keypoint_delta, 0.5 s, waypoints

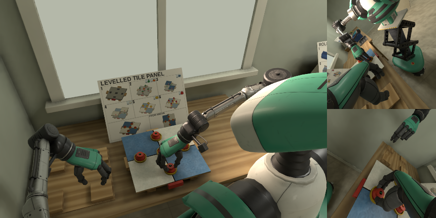R 23 719 588, 0 100 0, -97 0 -24, 22, tips 15 26 124, 24 61 125, 7 66 125, -10 42 56, -22 42 51. L -230 641 466, -1 100 1, -99 -1 -14, 42, tips 15 -18 124, 24 -75 126, 6 -75 125, -10 -40 66, -21 -39 60. Base. Camera 798, 0 60 80, 100 0 0

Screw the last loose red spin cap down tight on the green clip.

R498501501489500483518501518t502527490i497487495m499484493r500500500l501500500 L500500500505500501496500500t499500500i500500500r500499499l500500500 B500500500
